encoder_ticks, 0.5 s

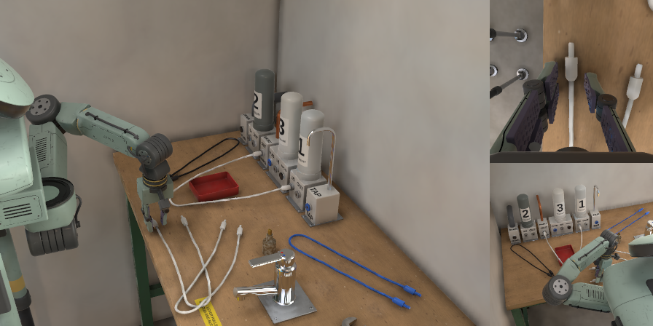R joints -88 111 69 141 -114 -96 -150, 493 90 32, -1 18 -98, 100 6 0, 30. Torso joints 581. Base. Camera 250 -1147 949, 33 80 -51, 93 -38 1
1051,3306,2827,3656,748,961,336,30,581,0,0,2048

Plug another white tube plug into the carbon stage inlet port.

1055,3300,2851,3665,768,973,325,0,581,0,0,2048
